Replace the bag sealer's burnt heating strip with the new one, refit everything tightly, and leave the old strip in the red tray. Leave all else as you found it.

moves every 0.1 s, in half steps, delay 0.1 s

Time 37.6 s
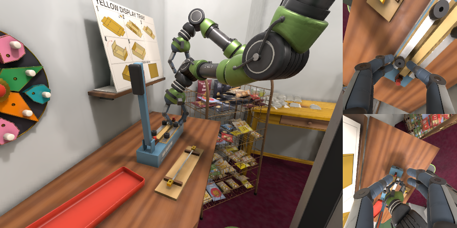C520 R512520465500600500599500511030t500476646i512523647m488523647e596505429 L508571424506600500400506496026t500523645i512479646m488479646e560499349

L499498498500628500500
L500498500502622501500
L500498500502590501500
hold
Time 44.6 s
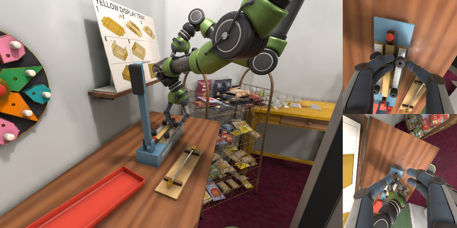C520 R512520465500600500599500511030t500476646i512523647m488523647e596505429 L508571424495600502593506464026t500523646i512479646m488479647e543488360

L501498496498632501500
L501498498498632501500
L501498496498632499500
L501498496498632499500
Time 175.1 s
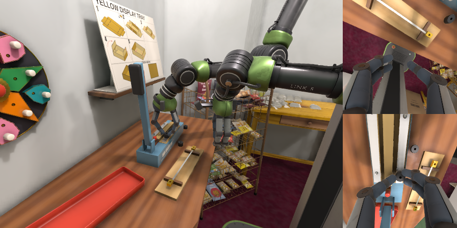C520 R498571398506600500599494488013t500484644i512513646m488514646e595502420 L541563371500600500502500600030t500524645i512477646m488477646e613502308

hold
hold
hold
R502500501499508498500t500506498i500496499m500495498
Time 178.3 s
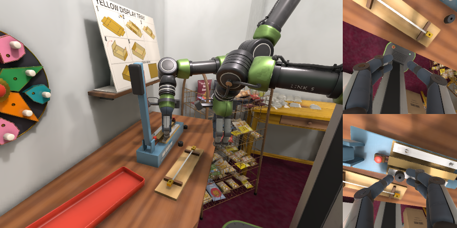C520 R498571398501600506509494599027t500478645i512521647m488521646e582497423 L541563371500600500502500600030t500524645i512477646m488477646e613502307

R502500499499630502500
R502500499499628502500
R499498498499622502500
R499498498499590502500
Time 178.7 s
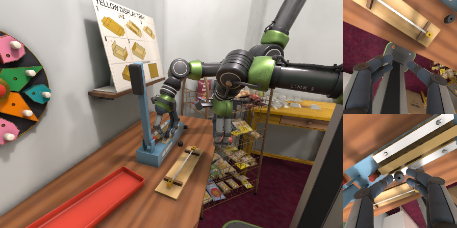C520 R498571398505600504575494565027t500478645i512521647m488521646e592502423 L541563371500600500502500600030t500524645i512477646m488477646e613502308

hold
hold
R502498499
hold
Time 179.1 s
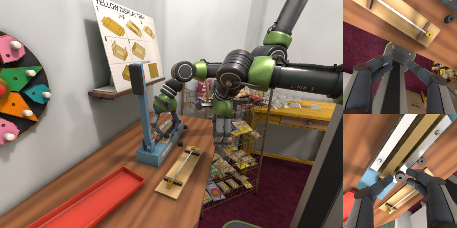C520 R498571398505600502591495540027t500478645i512521647m488521646e595503422 L541563371500600500502500600030t500524645i512477646m488477646e613502308

hold
Rt500505500i500495500m500495500
R504500501
Ri500495500
Rt500505500i500495500m500495500
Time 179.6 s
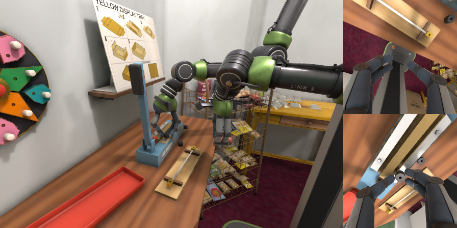C520 R498571398505600502591495540019t500481646i512517647m488517646e595503422 L541563371500600500502500600030t500524645i512477646m488477646e613502308

Rt500502499i500499499m500499499
Rt500505498i500497499m500497499
Rt500509497i500495498m500495498
Rt500509497i500495498m500494498
R504498501500490500500t500510496i500495498m500494498
R504498501500466500500i500495498m500494498
R504498501500436500500t500510496i500494498m500493498
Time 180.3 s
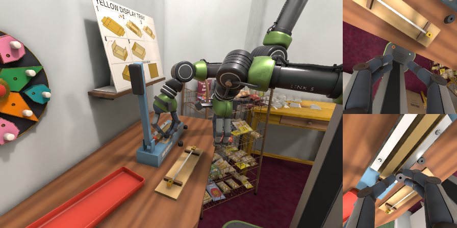C520 R498571398505600502591495541015t500483645i512514646m488515646e595503422 L541563371500600500502500600030t500524645i512477646m488477646e613502308

R504498501500402500500
R504498501500380500500
R504498501500368500500
R506498500498364501500
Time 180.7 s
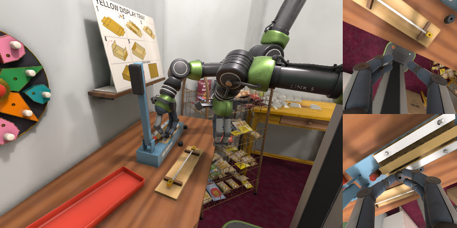C520 R498571398504600505561494579014t500483645i512513646m488514646e592501423 L541563371500600500502500600030t500524645i512477646m488477646e613502307

R506498500498362501500
R504498501498362499500
R504498501498362499500
R505498503499362498500
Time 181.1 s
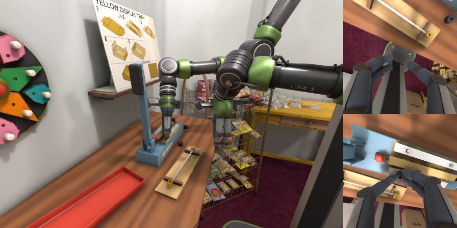C520 R498571397498600506486494599014t500483645i512514646m488514646e581497422 L541563371500600500502500600030t500524645i512477646m488477646e613502307

R505498503499362498500
R505498503499364498500
R505496503499364498500
R505496503501364498500
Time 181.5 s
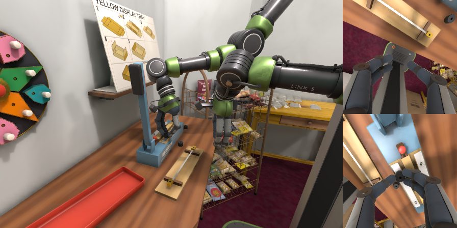C520 R499571398495600503419494558014t500483645i512514646m488514646e569489419 L541563371500600500502500600030t500524645i512477646m488477646e613502307

R505498503501364498500
R503498503502364499500
R503496503502364499500
R503496503500364500500
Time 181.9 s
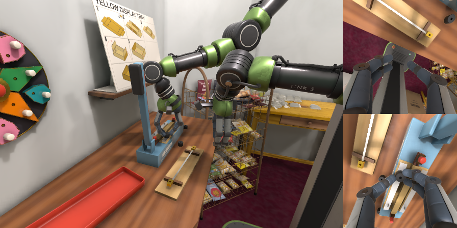C520 R499571398494600499402494482014t500483645i512514646m488514646e564484414 L541563371500600500502500600030t500524645i512477646m488477646e613502307

R503498503502364499500
R501498502502364499500
R501498502502364499500
R502498501502364499500
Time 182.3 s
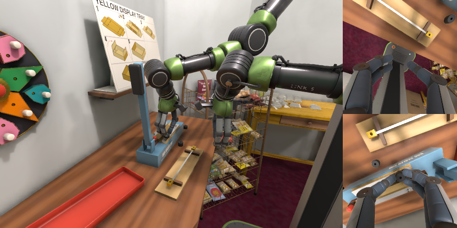C520 R499571398497600495445494417014t500483645i512514646m488515646e569488411 L541563371500600500502500600030t500524645i512477646m488477646e613502307

R502498501500364500500
R502498501501362502500
R502498499501362502500
R502498499501364502500
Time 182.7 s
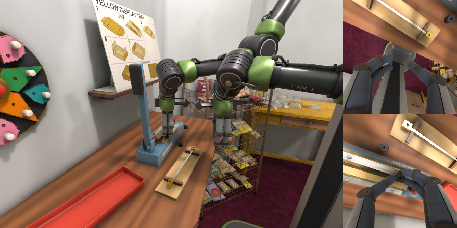C520 R498571398502600494522494403014t500483645i512514646m488515646e581495413 L541563371500600500502500600030t500524645i512477646m488477646e613502308

R502498499501364502500
R504498499501366502500
R504498499499366502500
R502498499499386502500
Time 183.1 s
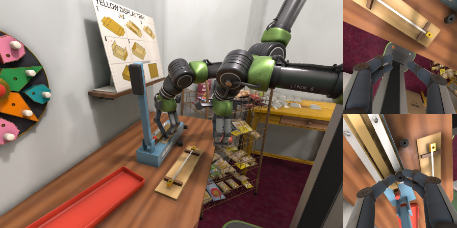C520 R498571398506600498586494449014t500483645i512514646m488515646e591501417 L541563371500600500502500600030t500524645i512477646m488477646e613502308

R502498501499426502500
hold
R502498501
hold
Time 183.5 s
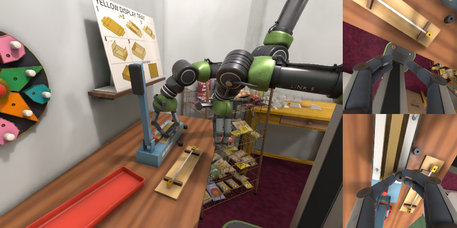C520 R498571398505600501600495497014t500483645i512514646m488515646e595503420 L541563371500600500502500600030t500524645i512477646m488477646e613502307

hold
R504498501498508499500t500508498m500494498
R504498501498522499500t500503499i500497499m500497499
R504498501498550499500t500499500i500501500m500501500
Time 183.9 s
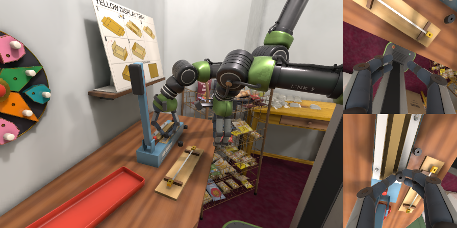C520 R498571398505600501600495498014t500483645i512514646m488515646e596503420 L541563371500600500502500600030t500524645i512477646m488477646e613502308

R505500503498580501500t500498500i500502500m500502500
R505500503500606500500t500497500i500504500m500503500
R505500503500622500500m500503500
R502498501500628500500i500503500
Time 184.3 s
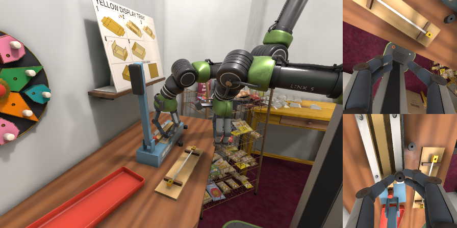C520 R499571398505600497591494459019t500480645i512516646m488517646e593502418 L541563371500600500502500600030t500524645i512477646m488477646e613502308

R500496500501632502500
R500498500502632499500i500502500m500502500
R502498499502632499500t500499500i500502500m500502500
R502498501502632499500i500502500m500502500
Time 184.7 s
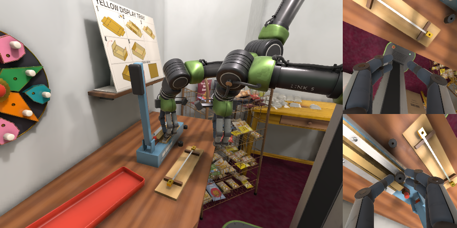C520 R499571398502600494538494408023t500479645i512518646m488519646e584497414 L541563371500600500502500600030t500524645i512477646m488477646e613502308

R504498501502632499500i500502501
R504496501502632499500
R504496501499632498500
R502496501499632498500
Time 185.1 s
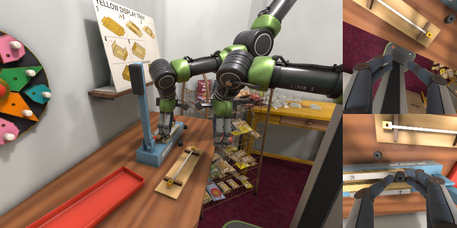C520 R499571398497600495462494408026t500478645i512521647m488521646e572490411 L541563371500600500502500600030t500524645i512477646m488477646e613502308

R503498503499632498500
R504498501499632498500
R504498501500632500500
R502498501500632500500
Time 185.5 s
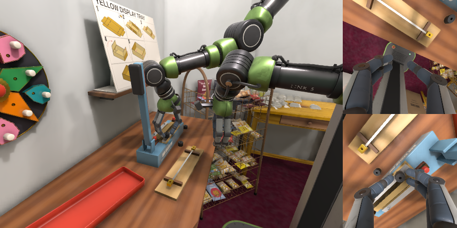C520 R499571398495600498408494462026t500478645i512521647m488521646e564484412 L541563371500600500502500600030t500524645i512477646m488477646e613502307

R504498501500632500500
R502498501499632498500
R502498499498632499500
R502498499498632499500
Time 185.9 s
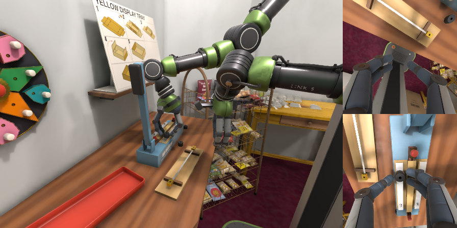C520 R499571398494600503408494538026t500478645i512521647m488521646e566487418 L541563371500600500502500600030t500524645i512477646m488477646e613502307

R504500499498632501500
R504498499500632500500
R502498499500632500500
R502498501498632501500
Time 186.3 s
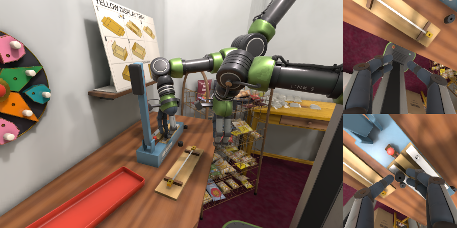C520 R498571398498600506461494592026t500478645i512521647m488521646e576494422 L541563371500600500502500600030t500524645i512477646m488477646e613502307

R502500501498632501500
R502500501498632501500
R502498499499630502500
R502498499501628502500
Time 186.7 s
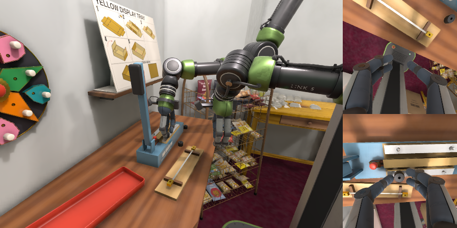C520 R498571398503600505537494593026t500478645i512521647m488521646e588500423 L541563371500600500502500600030t500524645i512477646m488477646e613502308

R500498500501622502500
R499498498499588502500
R499498498499548502500
R501498498499518502500
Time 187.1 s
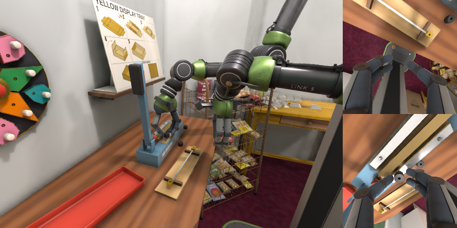C520 R498571398505600503588494547026t500478645i512521647m488521646e595502422 L541563371500600500502500600030t500524645i512477646m488477646e613502308

hold
hold
hold
Rt500504500i500494500m500495500
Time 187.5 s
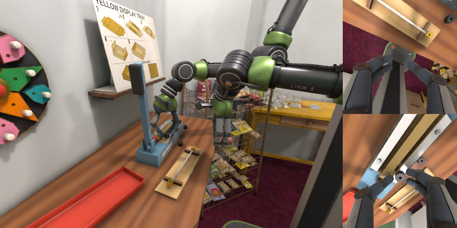C520 R498571398504600502592495540026t500478645i512521647m488521646e596503422 L541563371500600500502500600030t500524645i512477646m488477646e613502308

hold
Rt500504500i500494500
Rt500504500i500495500m500495500
Rt500501500i500499500m500499500
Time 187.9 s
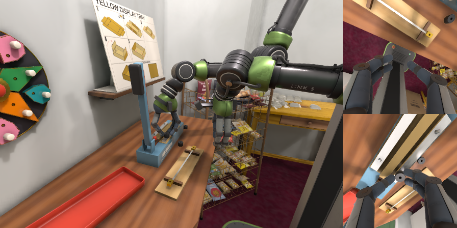C520 R498571398504600502592495540017t500482645i512515647m488516647e596503422 L541563371500600500502500600030t500524645i512477646m488477646e613502308

Rt500505498i500496498m500497499
Rt500508497i500493497m500494498
Rt500510496i500492497m500493497
R502498501500490500500t500510496i500492497m500492497
R502498501500466500500
R504498501500434500500m500493498
R504498499500402500500
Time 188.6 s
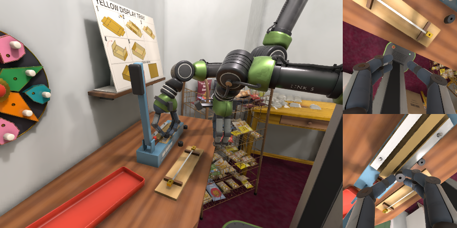C520 R498571398504600502587495550014t500483645i512514646m488514646e595503422 L541563371500600500502500600030t500524645i512477646m488477646e613502308

R504498499500380500500
R504498499500368500500
R504498499498364501500
R504498501498362499500
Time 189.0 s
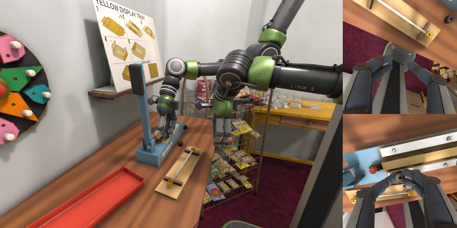C520 R498571398502600506535494593014t500483645i512514646m488514646e589501423 L541563371500600500502500600030t500524645i512477646m488477646e613502308

R504498501498362499500
R504498501499364498500
R504498501499364498500
R504498501499364498500
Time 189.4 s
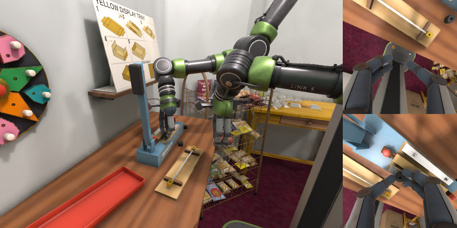C520 R499571398497600505457494590014t500483645i512514646m488514646e577495422 L541563371500600500502500600030t500524645i512477646m488477646e613502307

R505498503499364498500
R505496503499364498500
R505496503499364498500
R505498503500364500500
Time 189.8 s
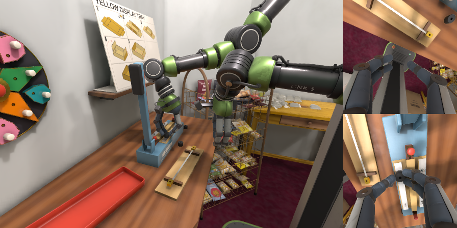C520 R499571398494600502405494531014t500483645i512514646m488514646e566487418 L541563371500600500502500600030t500524645i512477646m488477646e613502307

R503498503500364500500
R503498503500364500500
R503496503502364499500
R503498503502364499500
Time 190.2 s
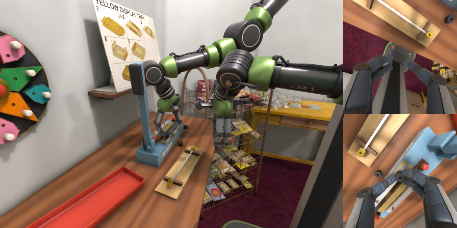C520 R499571398495600497412494453014t500483645i512514646m488514646e564484413 L541563371500600500502500600030t500524645i512477646m488477646e613502307

R502498501502362499500
R501498502502362499500
R502498501502364499500
R502498501501364502500
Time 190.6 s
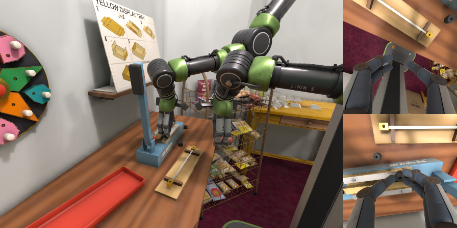C520 R499571398499600494473494404014t500483645i512514646m488514646e572490411 L541563371500600500502500600030t500524645i512477646m488477646e613502307

R502498501501364502500
R502498501501364502500
R502498501501364502500
R502498499501364502500
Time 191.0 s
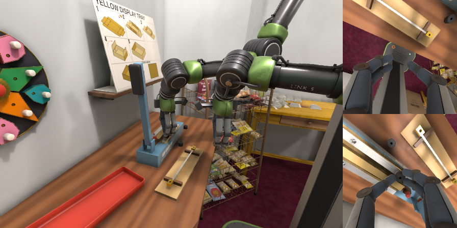C520 R498571398503600495550494414014t500483645i512514646m488514646e584497414 L541563371500600500502500600030t500524645i512477646m488477646e613502308

R502498499501364502500
R502498499499366502500
R502496499499384502500
R500494500499426502500
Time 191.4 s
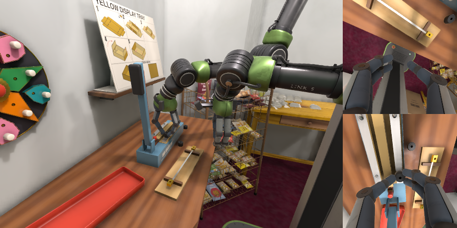C520 R498571398506600499597494476014t500483645i512514646m488514646e593502418 L541563371500600500502500600030t500524645i512477646m488477646e613502308

R502490499
R502482499498490501500
R504480501
R502484501
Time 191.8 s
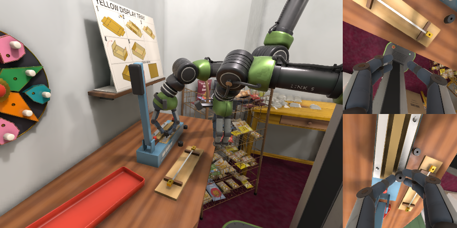C520 R498569398505600500600495499014t500483644i512514646m488514646e596503420 L541563371500600500502500600030t500524645i512477646m488477646e613502308

hold
hold
hold
R509480502500510500500
R518464505501522502500
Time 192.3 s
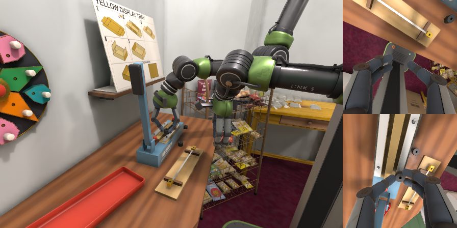C520 R498568398505600500600495499014t500483644i512514646m488514646e596503421 L541563371500600500502500600030t500524645i512477646m488477646e613502308

R535466513501548502500t500509497i500493498m500492497
R550482521503570503500
R560498528503588503500
R560506532503596503500
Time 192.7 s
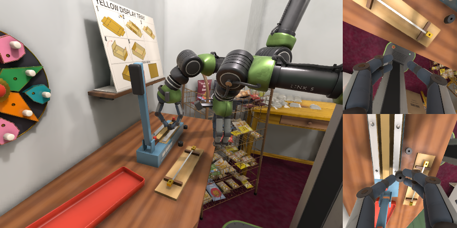C520 R503563400504600499597496476014t500483645i512514646m488514646e600504421 L541563371500600500502500600030t500524645i512477646m488477646e613502308

R556514535501600504500
R551518539501600504500
R547528540501600502500
R542536542500600500500
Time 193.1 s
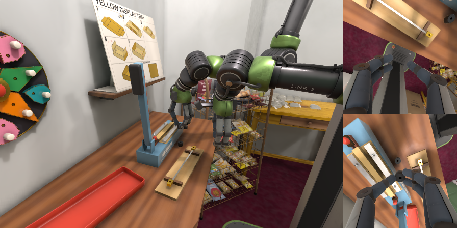C520 R513565406502600498568498427014t500483645i512514647m488514646e605505422 L541563371500600500502500600030t500524645i512477646m488477646e613502308

R535544548498600501500
R528548552498600499500
R519556557496596499500
R511562557496588499500
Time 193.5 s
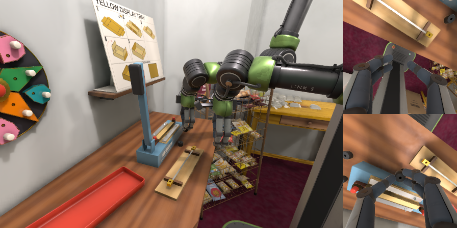C520 R519572413500600497516497401014t500483645i512514647m488514646e604505422 L541563371500600500502500600030t500524645i512477646m488477646e613502308

R504564543498562499500
R503560524499536498500
R502542508
hold
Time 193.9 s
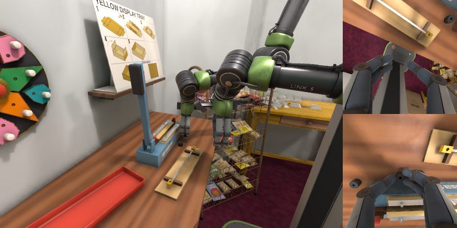C520 R520583421499600495475495403014t500483645i512514647m488514646e598503423 L541563372500600500502500600030t500524645i512477646m488477646e613502308

hold
hold
hold
hold
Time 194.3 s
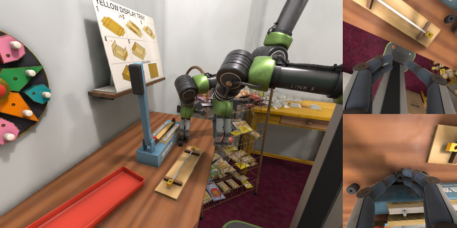C520 R520586421499600495473495404014t500483645i512514647m488514646e596503423 L541563371500600500502500600030t500524645i512477646m488477646e613502308

hold
hold
R500498500
hold
R500498500
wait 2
R502502499
R502506499
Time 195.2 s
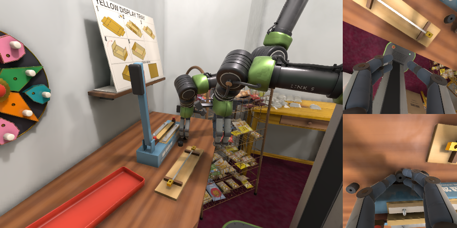C520 R519586421499600495473495404014t500483645i512514647m488514646e596503423 L541563371500600500502500600030t500524645i512477646m488477646e613502308

R502510499
R502512499
hold
R502498499
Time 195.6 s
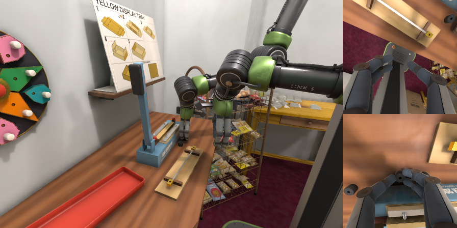C520 R519587421499600495473495404014t500483645i512514646m488514646e595503423 L541563371500600500502500600030t500524645i512477646m488477646e613502308

hold
hold
hold
hold
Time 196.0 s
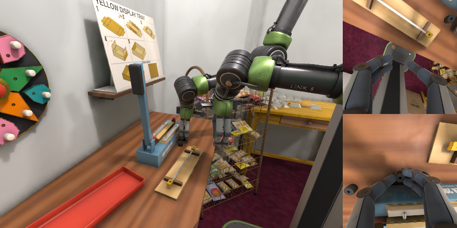C520 R519587421499600495473495404014t500483645i512514646m488514646e595503423 L541563371500600500502500600030t500524645i512477646m488477646e613502308

hold
R502500501t500508498m500493497
Rt500504499i500497499m500497499
Rt500499500i500501500m500501500
